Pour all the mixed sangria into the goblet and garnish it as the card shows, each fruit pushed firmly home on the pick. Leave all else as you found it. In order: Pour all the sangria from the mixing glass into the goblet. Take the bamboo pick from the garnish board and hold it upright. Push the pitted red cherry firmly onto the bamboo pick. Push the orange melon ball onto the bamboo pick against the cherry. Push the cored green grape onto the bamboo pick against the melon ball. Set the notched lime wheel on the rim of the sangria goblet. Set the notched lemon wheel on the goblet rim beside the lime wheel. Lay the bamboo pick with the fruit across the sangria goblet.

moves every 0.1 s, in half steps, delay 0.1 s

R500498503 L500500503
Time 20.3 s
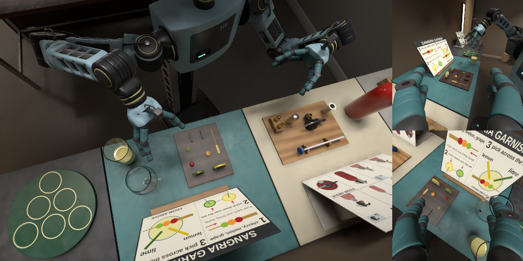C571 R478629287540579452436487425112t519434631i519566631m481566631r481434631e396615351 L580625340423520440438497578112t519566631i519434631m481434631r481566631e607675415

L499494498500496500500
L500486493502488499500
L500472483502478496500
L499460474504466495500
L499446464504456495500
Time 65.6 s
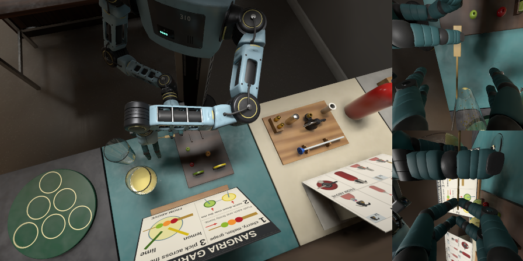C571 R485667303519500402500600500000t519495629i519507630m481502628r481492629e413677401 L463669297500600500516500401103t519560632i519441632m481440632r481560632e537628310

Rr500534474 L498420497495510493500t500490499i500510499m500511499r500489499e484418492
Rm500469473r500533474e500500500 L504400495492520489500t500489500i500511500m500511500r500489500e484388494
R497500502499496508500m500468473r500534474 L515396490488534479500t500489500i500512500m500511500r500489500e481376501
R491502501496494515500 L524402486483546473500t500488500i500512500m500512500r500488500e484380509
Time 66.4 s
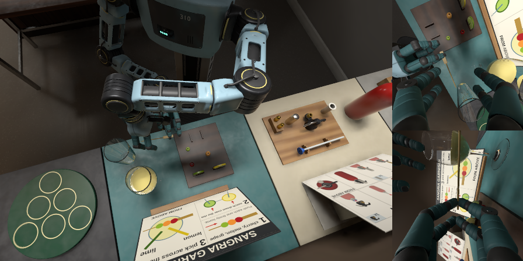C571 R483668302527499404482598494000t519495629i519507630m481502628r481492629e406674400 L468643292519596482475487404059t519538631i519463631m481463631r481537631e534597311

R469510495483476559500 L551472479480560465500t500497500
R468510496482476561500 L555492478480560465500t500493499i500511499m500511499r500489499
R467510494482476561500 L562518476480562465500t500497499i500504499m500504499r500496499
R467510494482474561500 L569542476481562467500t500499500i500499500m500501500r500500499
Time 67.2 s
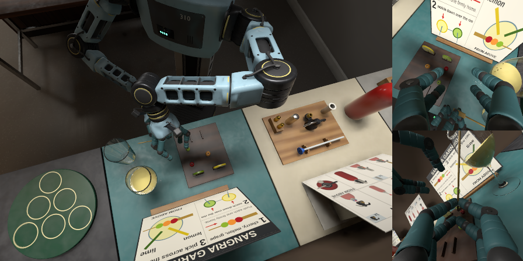C571 R473672300550507414431564465000t519495629i519507630m481502628r481492629e386656394 L489653283526580446417490445049t519533631i519467631m481468631r481533631e549594311

R467510494482474561500 L575620479490550475500
R467510494482476561500 L567618480491544480500
R468508496482476561500t499524484i500461467 L549604483492532486500e528536498
R468508496484476560500e472402464 L531584485496520491500
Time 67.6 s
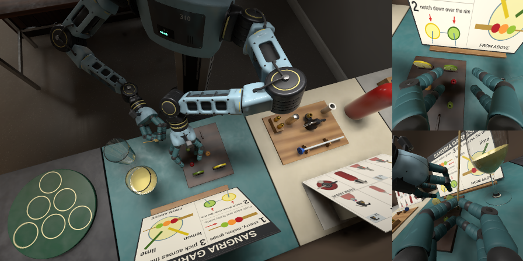C571 R468674299557517420420535450000t519495629i519507630m481502628r481492629e380644391 L499672279521574436406498467050t519533631i519467631m481467631r481533631e558601310

R470506496485476555500e480400461 L518554490
R472506495487480548500e488408462
R478506496489484540500e494422467
R484504499493488532500e500440473 L501502502
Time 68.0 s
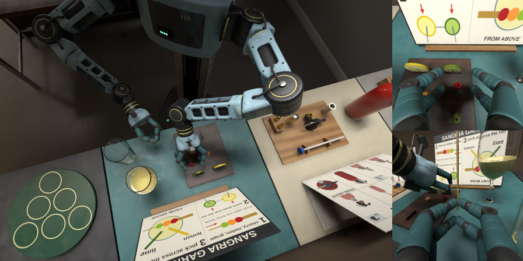C571 R464675299560527425421508439000t518495629i519507630m481502628r481492629e377630385 L501679277520573435404500471050t519533631i519467631m481467631r481533631e558603310

R490502500e500460483
hold
hold
hold
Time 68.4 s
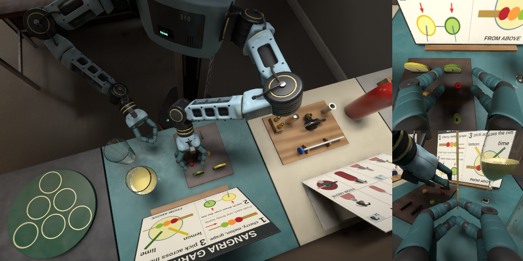C571 R462676299560531426422500437000t518495629i519507630m481502628r481492629e377625383 L501679277520573435404500471050t519533631i519467631m481467631r481533631e558604310

hold
L500514497t500495500i500505500m500505500r500495500
L501528494
L501538492t500495500i500505500m500505500
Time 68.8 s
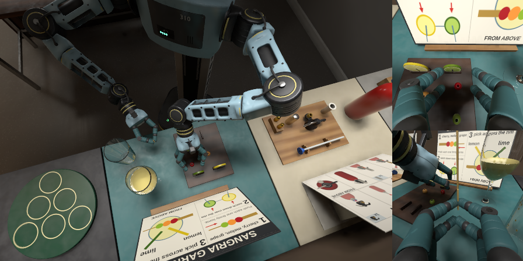C571 R462676299560531426422500437000t518495629i519507630m481502628r481492629e377625383 L501681277520573435404500471044t519530631i519470631m481470631r481530631e558605310

L501540492t500495500i500505500m500505500r500495500
L501534492t500495500i500505500m500505500r500495500
L502528496t500495500i500505500m500505500r500495500
Lt500495500i500505500m500505500r500495500
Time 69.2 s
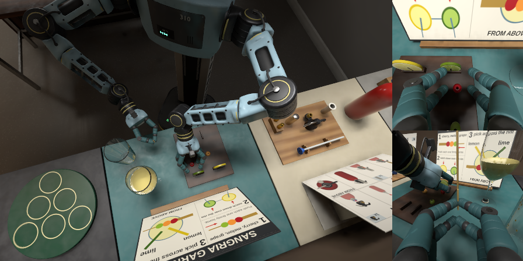C571 R462676298560531426422500437000t518495629i519507630m481502628r481492629e377625383 L501687275520573435404500471033t519524631i519475631m481475631r481525631e556608309

R501498502 Lt500495500i500505500m500505500r500495500
Lt500495500i500505500m500505500r500495500
Lt500495500i500505500m500505500r500496500
Lt500495500i500505500m500505500r500496500
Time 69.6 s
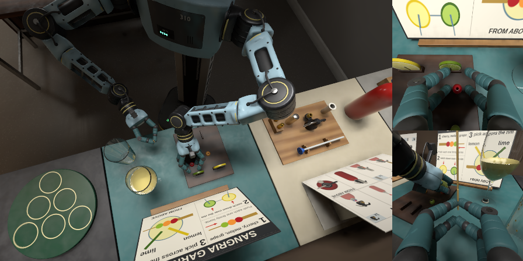C571 R462676298560531426422500437000t518495629i519507630m481502628r481492629e377625383 L501688275520573435404500471021t519518631i519481631m481481631r481520631e556608309

Lt500495500i500505500m500504500r500496500
Lt500495500i500505500m500504500r500496500
Rt501524485i499461466 Lt500495500i500505500m500504500r500496500
Lt500495500i500505500m500505500r500501500
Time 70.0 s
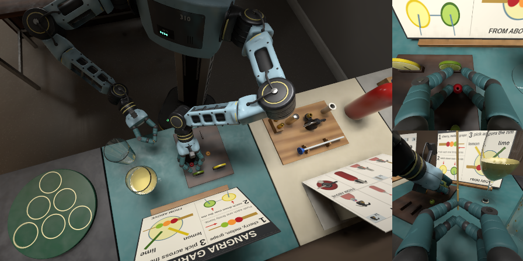C571 R462676298560531426422500437000t518495629i519507630m481502628r481492629e377625383 L501688275520573435404500471010t519512631i519486631m481485631r481517631e556608309

Lt500495500i500505500m500499500r500501500
Lt500495500i500505500m500499500
Lt500495500i500505500
Li500505500
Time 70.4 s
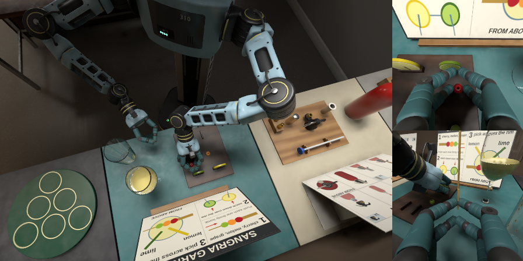C571 R462676298560531426422500437000t519495630i519507630m481502628r481492629e377625383 L501688275520573435404500471000t519506631i519491631m481484631r481518631e556608309

L501498502t500498499i500504499m500506499r500495499
L501492502t500496498i500506497m500508498r500493498
L501480504
L501464509
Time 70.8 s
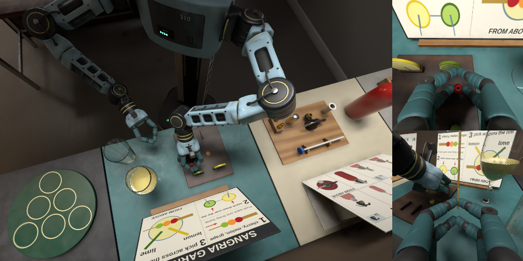C571 R462676298560531426422500437000t519495630i519507630m481502628r481492629e377625383 L501687275520573435404500471000t519505631i519493631m481487631r481516631e556608309

L497442517500504503500i500505498
L493422525500512503500
L487414531502526506500
L483416532501540509500t500497499i500505498e559454525
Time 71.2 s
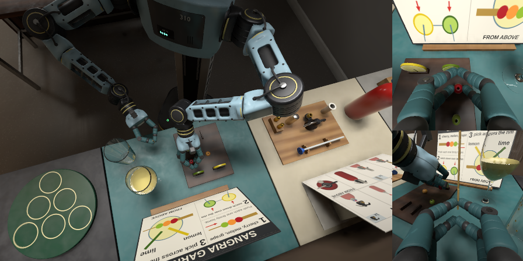C571 R462676298560531426422500437000t519495630i519507630m481502628r481492629e377625383 L500676278515574434403499477000t519505631i519493631m481487631r481516631e561603311

L480422531502554510500
L477426531502562513500
L476428532503566515500i500504498
L476428532503568515500
